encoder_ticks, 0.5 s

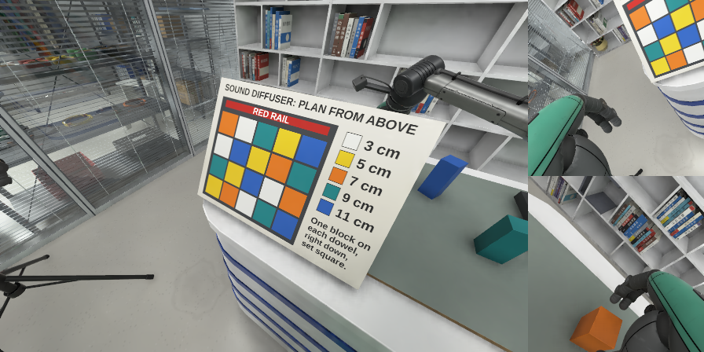R joints 109 43 -83 65 60 -71 49, 753 -334 96, -1 -1 -100, 91 -41 0, 59, tips 15 10 124, 24 84 126, 6 84 126, -10 41 66, -21 39 59. L joints 151 103 -82 138 105 -95 27, 364 314 253, 0 -1 -100, -98 20 0, 62, tips 15 -8 124, 24 -86 125, 6 -86 125, -10 -40 66, -21 -39 60. Torso joints 98. Base. Head 0 22. Camera 242 0 392, 75 0 -66, 0 -100 0
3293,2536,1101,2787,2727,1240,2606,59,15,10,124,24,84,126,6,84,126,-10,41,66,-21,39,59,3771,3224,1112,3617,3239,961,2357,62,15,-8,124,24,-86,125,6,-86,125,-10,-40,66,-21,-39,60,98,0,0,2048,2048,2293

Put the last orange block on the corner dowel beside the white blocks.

3274,2540,1100,2794,2717,1256,2618,13,17,44,117,22,62,123,6,62,121,-10,41,64,-21,39,57,3771,3224,1112,3617,3239,961,2357,62,15,-8,124,23,-86,125,6,-86,125,-10,-40,66,-21,-39,59,97,0,0,2048,2048,2293
